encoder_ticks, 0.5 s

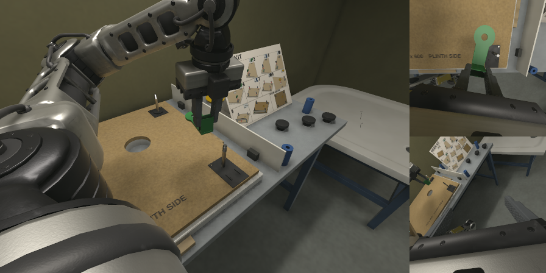R joints 91 108 -50 134 -45 66 0, 297 -259 1137, 52 62 -58, 63 -74 -22, 110. L joints 93 75 -65 127 -79 116 128, 317 327 1016, 4 14 -99, 97 -25 0, 29. Torso joints 348. Base. Head 50 38. Camera 96 66 1233, 51 60 -62, 77 -64 0
3088,3281,1474,3570,1540,2800,2046,110,3104,2907,1303,3496,1146,3370,3506,29,348,0,0,2048,2617,2481

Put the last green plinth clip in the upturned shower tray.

3087,3280,1475,3570,1541,2801,2047,110,3171,2831,1125,3572,1143,3267,3803,0,347,0,0,2048,2616,2481
